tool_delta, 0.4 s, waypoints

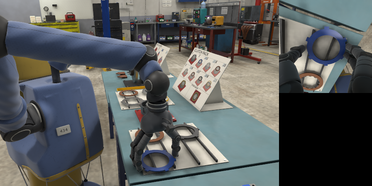R 46 476 704, -1 100 -1, -90 -1 -43, 125, tips 0 -75 176, 15 72 178, -15 72 178. Base. Camera 1340, -1 32 95, 100 3 0

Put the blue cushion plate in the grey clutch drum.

R500501502498500500493t500500501i500493500m500493500 B500500500
